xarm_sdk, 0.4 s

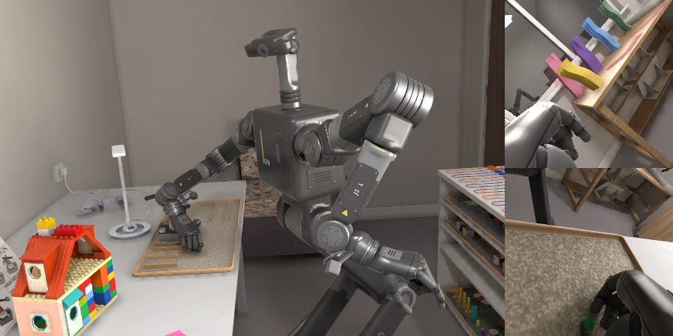R 290 -265 3, 0 0 -100, -34 94 0, 14, tips 17 26 106, 17 68 108, 6 44 74, -10 41 66, -21 39 60. L 46 623 169, -37 25 -89, 52 -74 -42, 35, tips 15 -12 124, 15 -81 125, 7 -44 74, -10 -41 66, -22 -39 60. Base. Camera 665 1323 696, -35 -90 -24, -92 38 -7
right.set_servo_cartesian([289.6, -265.2, 3.2, -179.9, -0.1, -160.1])
right.set_gripper_position(128)
right.move_thumb(17.1, 26.3, 106.5)
right.move_index(17.3, 67.9, 107.5)
right.move_middle(6.0, 43.6, 73.8)
right.move_ring(-10.1, 40.6, 66.1)
right.move_little(-21.1, 39.0, 59.6)
left.set_servo_cartesian([46.3, 622.6, 169.4, -154.7, 8.5, 39.2])
left.set_gripper_position(311)
left.move_thumb(15.5, -12.3, 124.1)
left.move_index(15.0, -81.3, 125.3)
left.move_middle(6.6, -43.6, 74.1)
left.move_ring(-10.1, -40.6, 65.6)
left.move_little(-21.7, -38.9, 59.5)
base.move(0.0, 0.0, 0.0)

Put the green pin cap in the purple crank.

right.set_servo_cartesian([289.3, -265.3, 1.9, -179.9, -0.1, -160.1])
right.set_gripper_position(65)
right.move_thumb(17.1, 31.2, 106.5)
right.move_index(17.3, 62.9, 107.5)
right.move_middle(5.9, 43.8, 73.7)
right.move_ring(-10.1, 40.8, 66.2)
right.move_little(-21.6, 39.3, 59.5)
left.set_servo_cartesian([46.3, 622.4, 169.5, -154.6, 8.5, 39.2])
left.set_gripper_position(313)
left.move_thumb(15.4, -12.4, 124.1)
left.move_index(14.9, -81.2, 125.3)
left.move_middle(5.8, -43.6, 73.4)
left.move_ring(-10.1, -40.6, 65.2)
left.move_little(-21.5, -38.8, 59.5)
base.move(-0.1, 0.1, 0.0)
